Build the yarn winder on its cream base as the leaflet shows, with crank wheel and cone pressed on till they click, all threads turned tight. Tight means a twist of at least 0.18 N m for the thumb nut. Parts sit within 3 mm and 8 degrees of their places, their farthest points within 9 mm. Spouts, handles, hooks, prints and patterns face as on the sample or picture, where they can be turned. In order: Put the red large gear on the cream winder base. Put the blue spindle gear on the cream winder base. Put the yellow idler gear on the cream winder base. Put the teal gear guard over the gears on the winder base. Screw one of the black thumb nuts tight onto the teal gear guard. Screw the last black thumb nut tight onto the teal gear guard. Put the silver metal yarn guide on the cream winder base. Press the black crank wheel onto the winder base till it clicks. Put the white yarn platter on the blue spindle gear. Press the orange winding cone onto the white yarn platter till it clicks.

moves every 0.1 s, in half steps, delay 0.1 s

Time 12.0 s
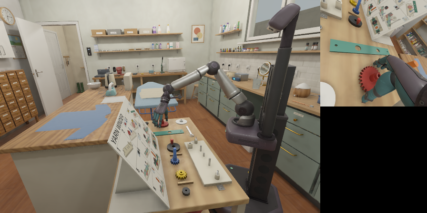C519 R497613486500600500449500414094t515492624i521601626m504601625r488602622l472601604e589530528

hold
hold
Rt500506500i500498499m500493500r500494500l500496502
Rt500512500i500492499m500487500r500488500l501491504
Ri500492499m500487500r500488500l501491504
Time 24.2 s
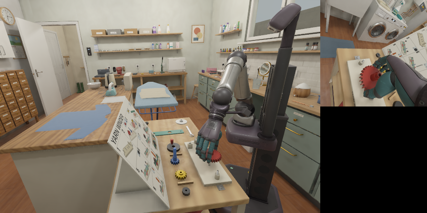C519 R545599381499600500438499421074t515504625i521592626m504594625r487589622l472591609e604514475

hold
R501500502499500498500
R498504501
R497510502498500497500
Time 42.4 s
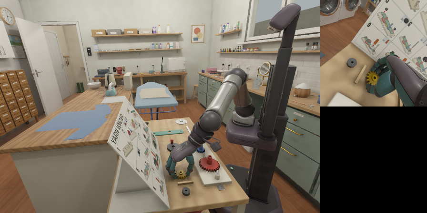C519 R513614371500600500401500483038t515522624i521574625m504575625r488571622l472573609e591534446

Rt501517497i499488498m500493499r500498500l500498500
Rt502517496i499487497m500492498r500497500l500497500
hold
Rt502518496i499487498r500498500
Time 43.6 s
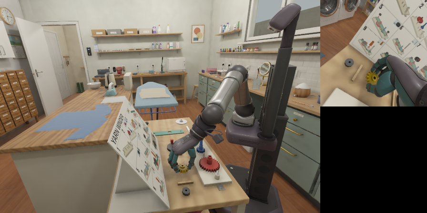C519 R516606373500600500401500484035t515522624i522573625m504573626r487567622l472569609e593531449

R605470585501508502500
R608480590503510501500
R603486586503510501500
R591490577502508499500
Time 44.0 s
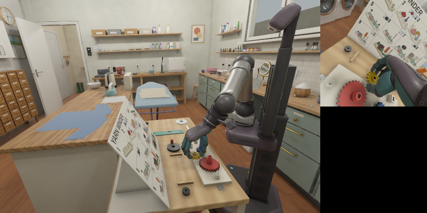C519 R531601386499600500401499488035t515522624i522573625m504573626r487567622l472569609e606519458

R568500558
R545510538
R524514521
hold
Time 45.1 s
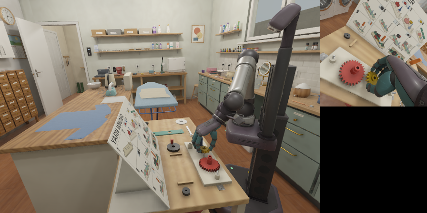C519 R542602395500600501400500491035t515522624i522573625m504573626r487567622l472569609e615513467

hold
R500502500499502503500m501492498r500497499
R500506500500502504500
R501510502500500504500
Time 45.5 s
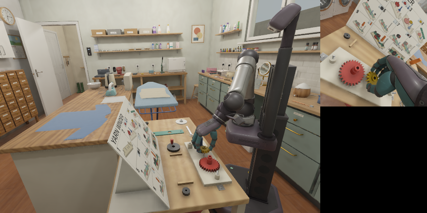C519 R542603395499600500400499491035t515522624i521572625m504572625r487566622l472568609e615513467

R501512502500500504500
R501514502
R501514502
R501514502
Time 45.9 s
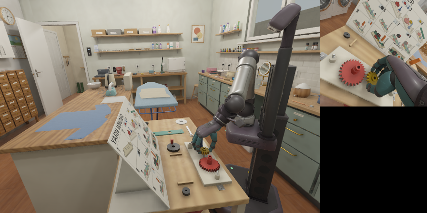C519 R542605395497600501400497491035t515522624i521572625m504572625r487566622l472568609e615513466

R501514502
R501514502
R501514502
R501514502
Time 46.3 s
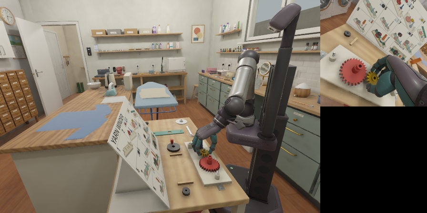C519 R542607395497600501400497492035t515522624i521572625m504572625r487566622l472568609e615514465

R501514502
R501514502
R501514502
R501514502
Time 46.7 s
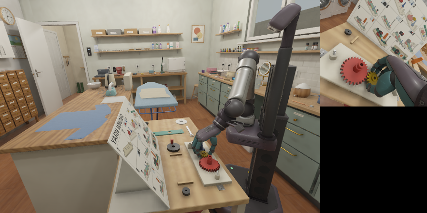C519 R542609395497600501400497491035t515522624i521572625m504572625r487566622l472568609e614514464

hold
R501498502
hold
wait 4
Rt501519495
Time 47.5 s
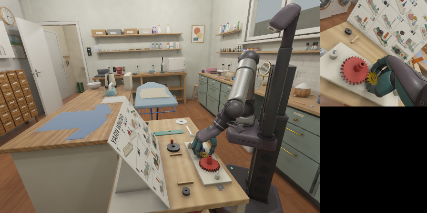C519 R542610395497600501400497491035t515522624i521572625m504572625r487566622l472568609e614514464

Rt500509498i499494499m500496499r500499500
R501496502t500499500i500501500m500501500r500501500
R501494502t500498500i500503500m500503500r500503500l500503500
R501492502t500497500i500505500m500505500r500505500l500505500
R501482502t500489500i500511500m500512500r500514500l500518500
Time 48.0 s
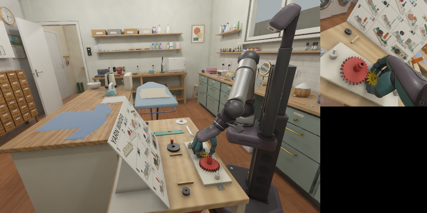C519 R542610395497600501400497491040t515519624i521574625m504574625r487568622l472569609e614514464

R501468502t500488500i500509500m500510500r500514500
R501446502t500492500m500506500r500512500l501511499
R503428501t500498500l501503499
R501428502
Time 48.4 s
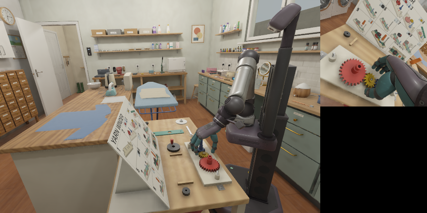C519 R542605395497600501400497491060t515509624i521584625m504584625r487583622l472585609e615513465

R501438502
R501460502
hold
hold
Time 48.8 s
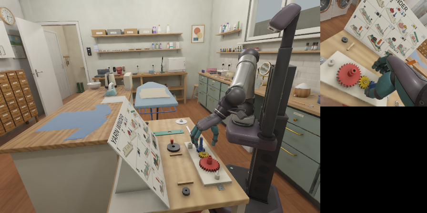C519 R542596395497600501400497491060t515509624i521584625m504584625r487584622l473586609e617512469

hold
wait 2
Rt500498500i499503500m500495498r500499500
Rt500492501i497510501m500481489r501484495l501493501
Rt500484500i495517500m501463469r501467480l504470495
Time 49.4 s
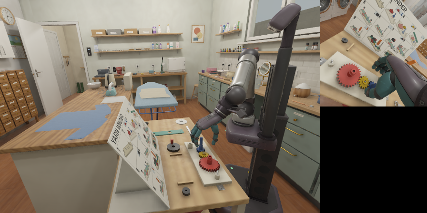C519 R542595395497600501400497491060t515509624i521584625m504583625r487584622l473586609e617512469

Rt500482499i495518498m502468460r502459457l507453473
Rt501486498m502480462r502472454l505462457
Rl502483457
Rl500498478
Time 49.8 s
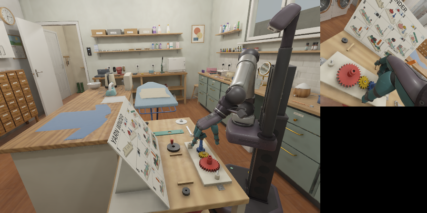C519 R542595395497600501400497491069t515490624i516604624m506546585r489541582l479540585e617512469

Rt500499500m500499497l500501491
R501496502t500510501i500495501m500500498r500501496l501501497
R498484504500498500500t500512501i500489501
R493472511500492500500t500514501i500488501
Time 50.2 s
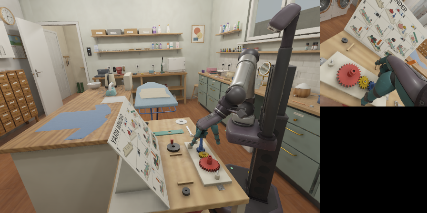C519 R542595395497600501400497491070t515489623i515604624m506543575r490539569l479539561e617512469

R480474533500478500500t500510501i500487495l500500499
R463486556500460500500i500487487
R447502577501444497500t499501497i500487483
R438512589501436497500t500504493i500496492
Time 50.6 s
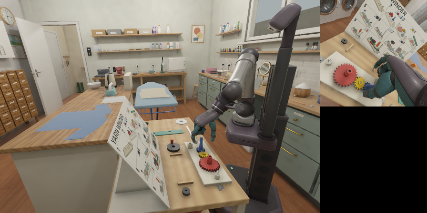C519 R540592399497600501402497482046t516504625i516586620m506544574r490540567l479539560e618511473

R434516594500432500500t500509486i500498494
R432516595498432501500t501511490i500499500
R432516595499432503500t500508500i501493496m500500498r500500498l500500499
R431516596499430503500t500498502i500499499m500499500r500500499l501500500
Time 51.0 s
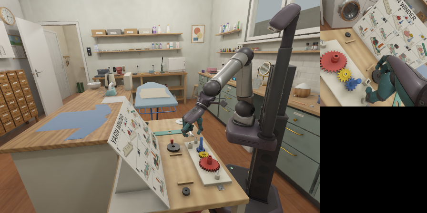C519 R530595412499600501414499450034t516513614i516579609m506544574r490540567l479539559e615510482

R430518598500428500500t500500493i500501499m500500501
R427518602498426501500t499502494i500499499m500500501
R426520608498422501500t499498497i500501500
R424520609498420501500t500499498i500501500
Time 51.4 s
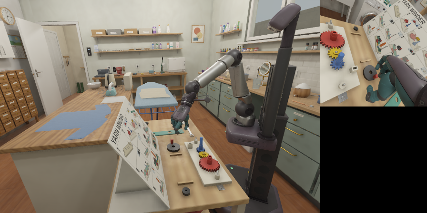C519 R519598427499600501438500422030t516515611i516578608m506543574r490540566l479539559e604513493

R424520611498420501500t501500497
R424522611499420498500
R426524608499422498500t500501498
R433530596499430498500
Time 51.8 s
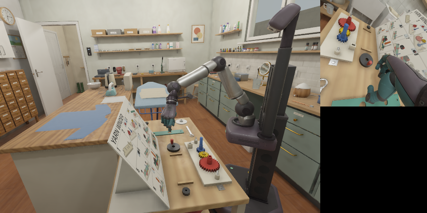C519 R507601443499600500476500403031t516515608i516578608m506544574r490540566l479539559e587523507

R448536581500442500500
R467538554500462500500
R483536531502478499500
R494524513
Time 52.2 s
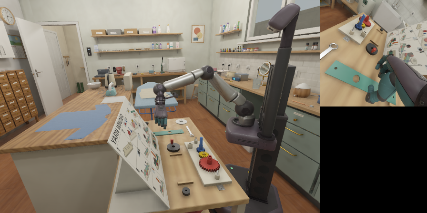C519 R498606456500600499509499400030t516515607i516578608m506544574r490540566l479539559e573536513

hold
hold
hold
R503508501
R505518501499500503500
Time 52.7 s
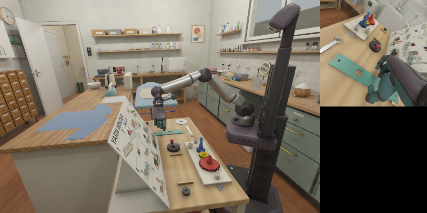C519 R497610458501600500513500401030t516515607i516578608m506544574r490540566l479539559e571539513

R505530501
R505536501
R504536500
R503530501
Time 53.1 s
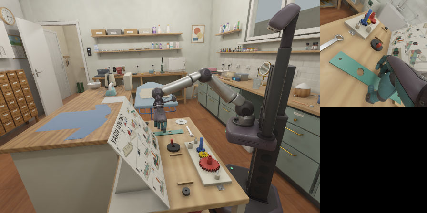C519 R497613458500600500513500401030t516515607i516578608m506544574r490540566l479539559e570540514

hold
R503508501
hold
hold
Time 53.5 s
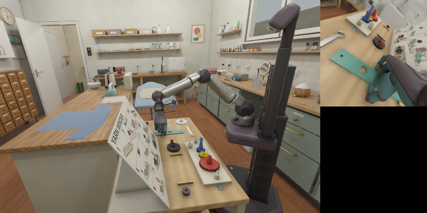C519 R497617458499600500513500401030t516515607i516578608m506544574r490540566l479539559e570541514

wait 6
R504500500
R504504500
R504508500
R503512501
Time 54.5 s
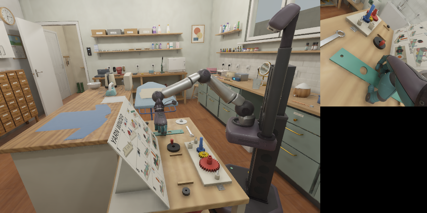C519 R497618458499600500513500401030t516515607i516578608m506544574r490540566l479539559e570541514

hold
R503498501
hold
hold
hold
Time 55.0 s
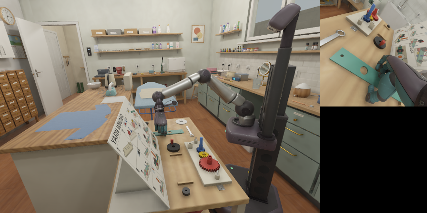C519 R497618458499600500513500401030t516515607i516578608m506544574r490540566l479539559e569541514

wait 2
Rt501504499i501495500
hold
R501498502t501504499i501495500
Rt500505500i500495500
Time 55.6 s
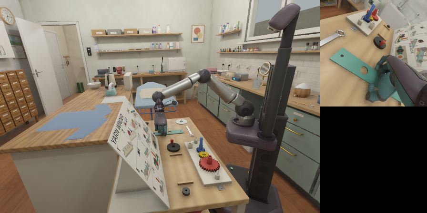C519 R498618458499600500513500401026t516518606i517575608m506544574r490540566l479539559e569541514

Rt500501500i500499500
R503500501t500503499i500496498m500500498r500500499l500500499
Rm500500497r500500497l500500498
Rt500504499m500500497
Ri501495499m500500497l500500498
Rt500504499i501494499m500500497r500501498l500501498
Rt500505499m500500497r500501498l500501498
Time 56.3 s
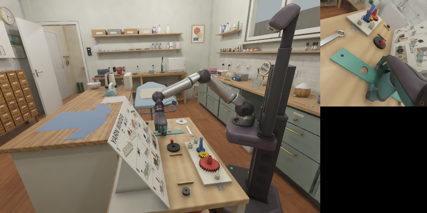C519 R497618458499600500513500401024t516520606i517574607m506544570r490540563l479539557e569541514

hold
Rt500507499i501492498m500500497r500501497l500501498
hold
hold
R503484501t500509498i501491497m500501498r500501498l501500498
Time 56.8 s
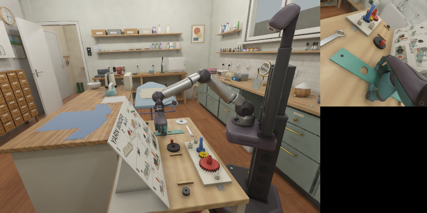C519 R497618458499600500513500401024t516520607i517574608m506544566r490541560l478541554e569541514

R503464501
R502432499t501510497i502490496m500501498r500501498l500501498
R504404495500502500500
R513382483500512500500
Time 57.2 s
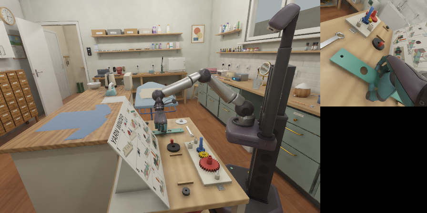C519 R497614458499600500513500401024t516520607i516573608m506545564r490542558l478541552e570540514

R525372467500524500500i501489497m500500499r500501499l500500499
R544384440500542500500
R562406415500558500500
R574438397500570500500
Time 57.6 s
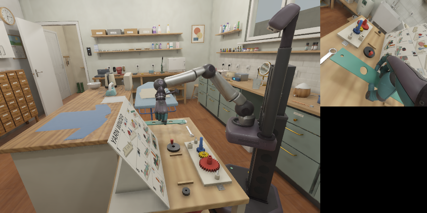C519 R499599455499600500506500400024t517520607i517573608m506545563r490543557l478542551e578531511

R581466388500578500500
R583484385498580501500
R584494382498582501500
R585496384499582503500
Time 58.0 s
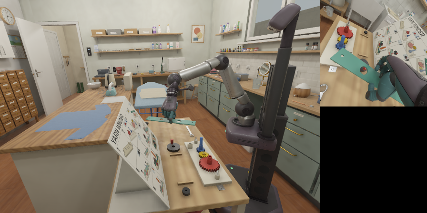C519 R511589437500600501465501406024t517520607i516573608m506545563r490543556l478542551e595517502

R583498385499580503500
R581496388499578503500
R577494390498576501500
R577494390498576501500
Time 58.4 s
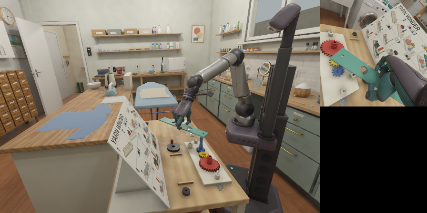C519 R524589419500600502429501430024t517520607i516573608m506545563r490543556l478542551e610511489

R578494388498576501500
R576498391498574504500
R570504397499570505500
R557514419499558505500
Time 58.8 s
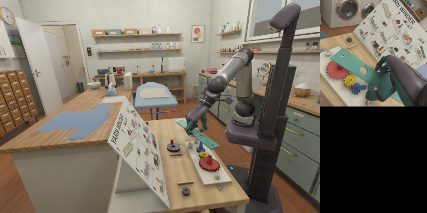C519 R536589402501600502407502463024t517520607i516573608m506545563r490543556l478542551e615510478

R538524446499540503500
R521526472
hold
R505510497
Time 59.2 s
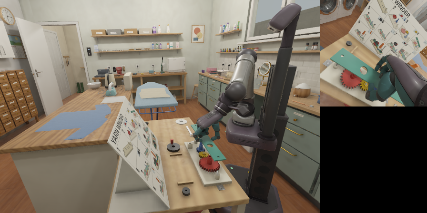C519 R542592391500600501401500486024t517520607i516573608m506545563r490543556l478542551e614512469

hold
hold
hold
Rt499510497i502489496
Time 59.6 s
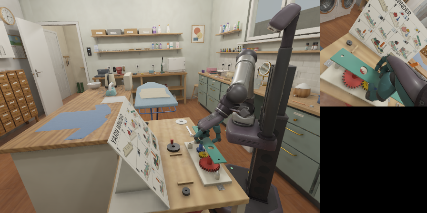C519 R543594391500600501401500489024t517520607i516573608m506545563r490543556l478542551e614513468

hold
hold
R499498503
hold
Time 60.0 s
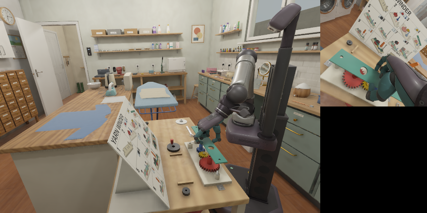C519 R543594391500600501401500489024t516520607i517573608m506545563r490543556l478542551e614513468

hold
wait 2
R501508502497502502500
R501518502493504504500
R501536502
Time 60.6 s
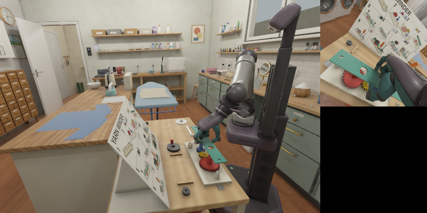C519 R543594391500600501401500489024t516520607i517573608m506545563r490543556l478542551e614513468

R501550502
R503554501
R502548499
R501532502
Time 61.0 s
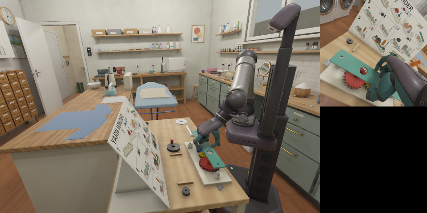C519 R543600391498600498400498490024t516520607i517573608m506545563r490543556l478542551e613513467

hold
hold
hold
hold
